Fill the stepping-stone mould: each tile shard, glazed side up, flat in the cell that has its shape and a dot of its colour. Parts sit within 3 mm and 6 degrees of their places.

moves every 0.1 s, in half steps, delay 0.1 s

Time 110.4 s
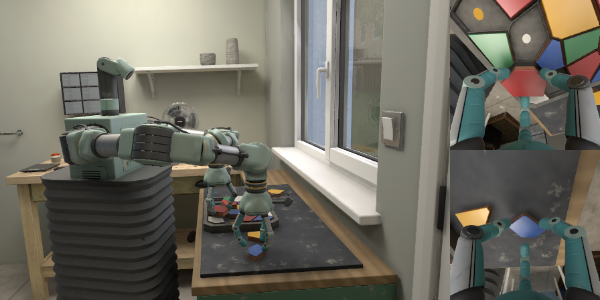C508 R518593464500600500449500414056t500464646i531518647m469518646e457517433 L490589527500600500600500505057t500536646i532482646m468481646e499537597

R498520502 L498510502
R498522502 L498510502
R498514502 L498506502
hold
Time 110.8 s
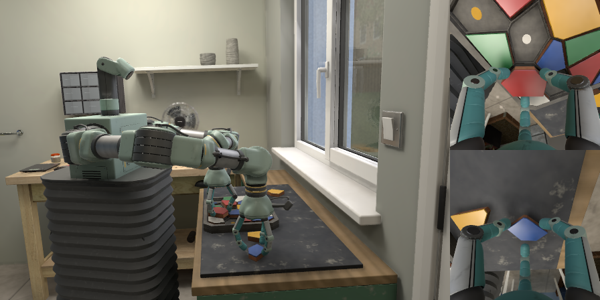C508 R518596464500600500449500414056t500464646i531518647m469518646e457519433 L490591528500600500600500505057t500536646i532482646m468481646e498538597

hold
hold
hold
R498500502t500501500i499499500m501499500 Lt500491497i488506496m512508496
Rt500505500i496497500m503498500 Lt500496499i494503499m506504499
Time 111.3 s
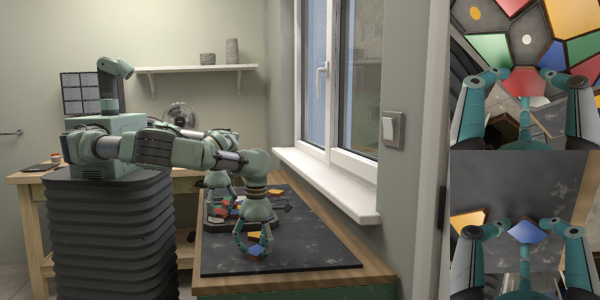C508 R518597464500600500449500414056t500464646i531518647m469518646e457519433 L490591528500600500600500505057t500536646i532482646m468481646e498539597

R498500502 Lt500501500i501500500m500499500
Rt500505500i496497500m503498500 Lt500502500i502499500m499499500
Rt500505500i495498500m503498500 Lt500503500i503498500m498498500
Rt500505500i495498500m503498500 Lm498499500
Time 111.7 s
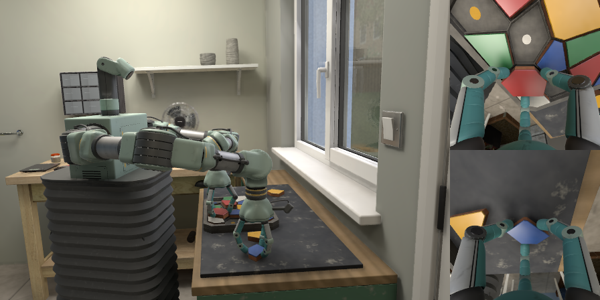C508 R518598464500600500449500414047t500469647i527515647m472516646e457520433 L490591528500600500600500505061t500538646i533481646m466481647e498539597

Rt500502499i496498498 Lt500502500
Rt500506497i492495496m509495497 Li501499500
Rt500510496i487492494m514492495 Lt500501500
Ri487492495
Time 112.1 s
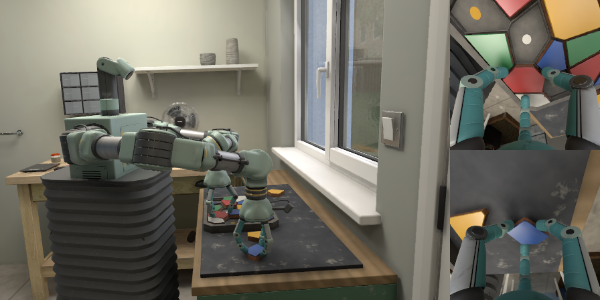C508 R518598464500600500449500414044t500471646i525515646m472516646e457520433 L490591528500600500600500505065t500540646i535480646m465480647e498538597

R496498501m514492495
hold
Ri487494496
hold
hold
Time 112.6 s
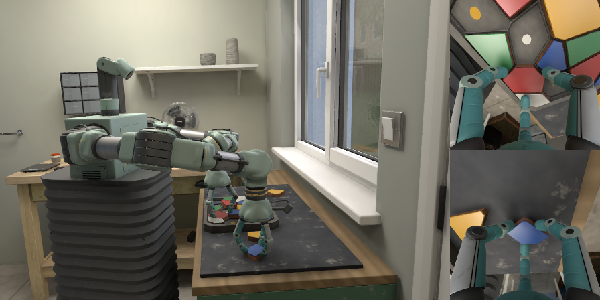C508 R518598464500600500449500414043t500471646i525514646m473515646e457520433 L490591528500600500600500505065t500541646i535479646m465480647e498538597

R498490502 L498488502t500504500i504498500m497498500
R496480503 L499480504
R495462509500504500500 L505476515500496500500m497498500
R493446517500506500500 L511480531500492500500
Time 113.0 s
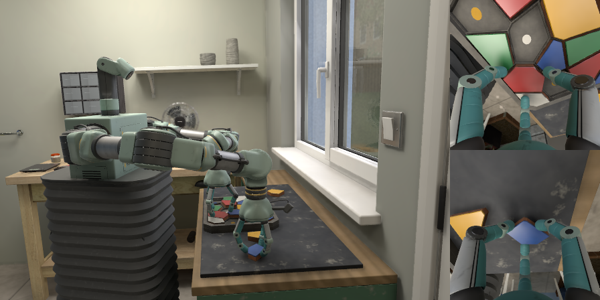C508 R518597464500600500449500414043t500471646i525514646m473515646e457519433 L490590528500600500600500505070t500544646i537478646m463479647e499538597

R486440539500512500500 L521486555500490500500
R480444562500516500500 L531492578500490500500
R471462592500520500500 L541496599500488500500
R464478613498520500500 L547498610500488500500
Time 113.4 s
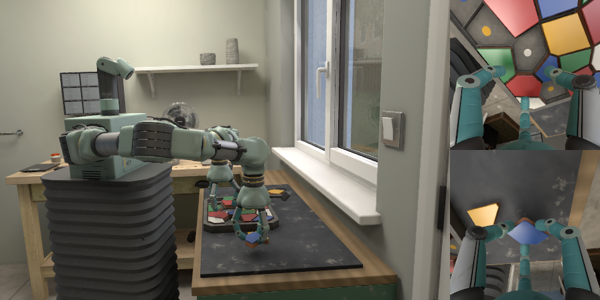C508 R516589469500600500444500417043t500471646i525514646m473515646e457514434 L493588535500600500599500510073t500545646i539478646m461478647e498536605

R460492626498520500500 L549498613500488500500
R457496631500522500500 L550496615500488500500
R455498633500522500500 L550496615500488500500
R455498633500522500500 L548496616500488500500
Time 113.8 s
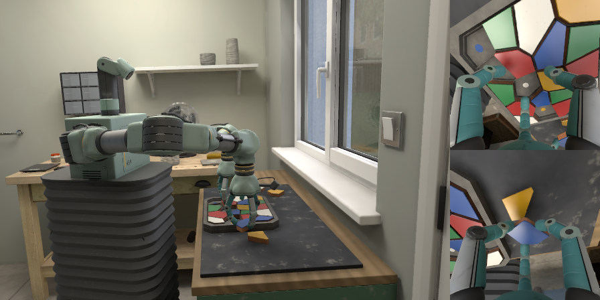C508 R511586489500600500435500424043t500471646i525514646m473515646e462513440 L502588553500600500599500517073t500545646i539478646m461478647e495534623

R455498633500522500500 L550496615502488500500
R455498633502522500500i487495495 L550498615502488500500
R455498633502522500500 L549498613502488500500
R455498633502520500500 L549498613500488500500
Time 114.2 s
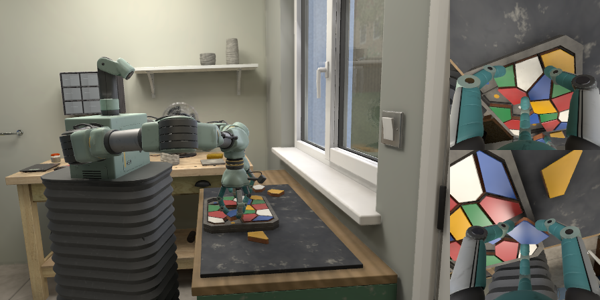C508 R504586512500600500426500433043t500471646i525514646m473515646e469514452 L511587573500600500597500524073t500545646i539478646m461478647e489532639

R455496633500522500500 L549496613500488498500
R455496633500522500500 L549496613500488498500
R455496633500522500500 L547496614502488498500
R455498631502522500500 L547498614502488500500
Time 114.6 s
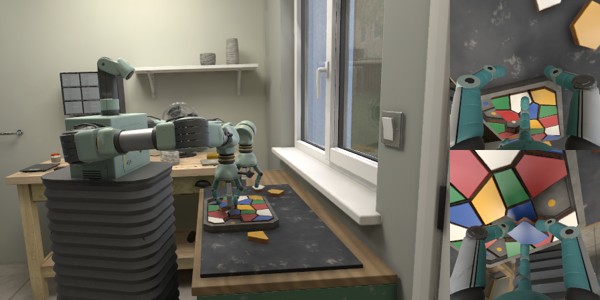C508 R498586535500600500418500443043t500471646i525514646m473515646e475515469 L520588592500600500595500531073t500545646i539478646m461478647e482531652

R456498627502520500500 L547500610502488500500
R459498620502520500500e507520612 L546506604500488500500
R463498606502520500500e501518603 L539512591500488500500
R468502588500522500500e498520587 L533520578500488500500
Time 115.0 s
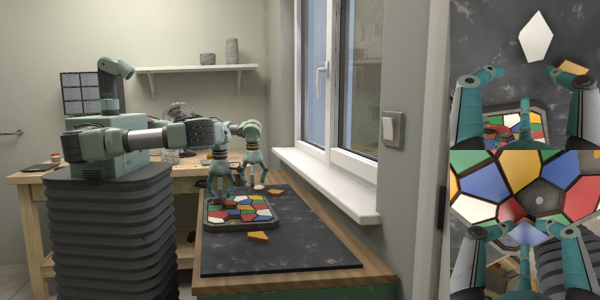C508 R491586557500600500411500454043t500471646i525514646m473515646e478518488 L529588611500600500593500537073t500545646i539478646m461478647e476529658

R476506565500520500500e496522563 L523522555502490498500e496516503
R483510543502516500500e497522545 L516518536502490498500
R489514520 L505516517
R493506507
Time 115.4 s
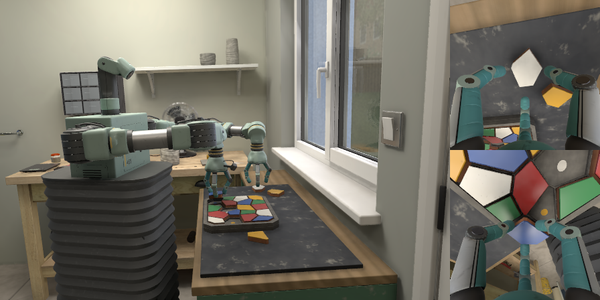C508 R487588570500600500407500464043t500471646i525514646m473515646e478521500 L534592622500600500590500543073t500545646i539478646m461478647e474531660

hold
L498496498
hold
hold
hold
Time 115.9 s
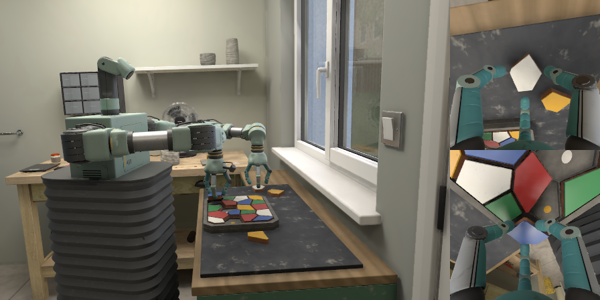C508 R487589571500600501406500466043t500471646i525514646m473515646e478522501 L534593623500600500590500544073t500545646i539478646m461478647e474532660

hold
R497496494 L497494494
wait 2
R497498496i487495495m515492494 L497496496
hold
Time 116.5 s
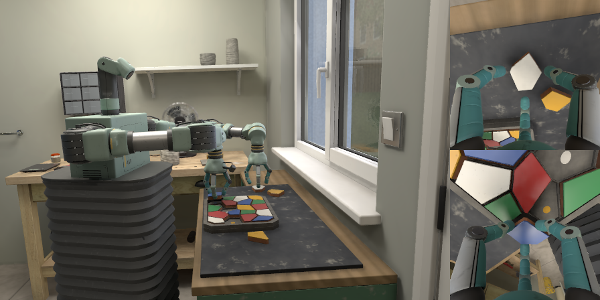C508 R486589571500600501406500466043t500471646i525514646m473515646e478522501 L534593623500600500590500544073t500545646i539478646m461478647e474532660

hold
hold
R498502498498498500500 L498508498
R498506498498494500500 L498518498
R496510499 L498522498
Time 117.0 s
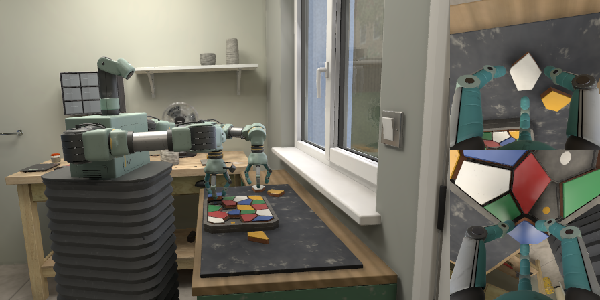C508 R487589571500600500406500465043t500471646i525514646m473515646e478522501 L534594623500600500590500544073t500545646i539478646m461478647e474532660

R496508499 L498520498
R498504498 L498512498
R498500498
hold
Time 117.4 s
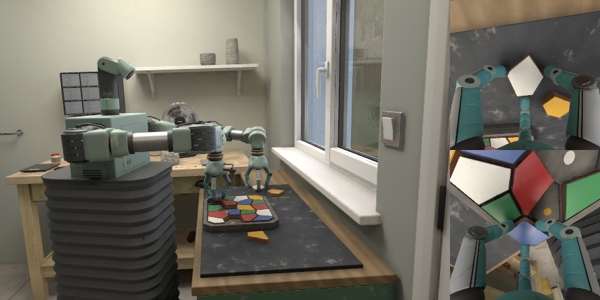C508 R486591571499600500407499463043t500471646i525514646m473515646e478523501 L534597623500600500590500544073t500545646i539478646m461478647e474534660

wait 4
L496498501
hold
hold
hold
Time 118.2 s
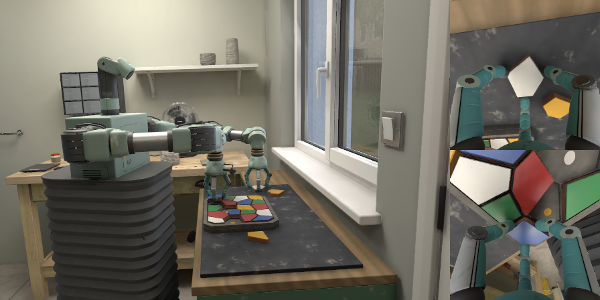C508 R486591571499600500407499463043t500471646i525514646m473515646e478523502 L534598623500600500590500544073t500545646i539478646m461478647e474534660

Rt500506498i491497497m511494496 Lt500496500i497502500m504502500
R498496498t500502499i497499499m504498499 L498498498t500495500i496502500
Rt500499500i501500500m499500500 Li496502500m504502500
Rt500498500i502501500m498501500 Lt500495500i496502500m504503500
Rt500498500 Lt500495500i496502500m504503500
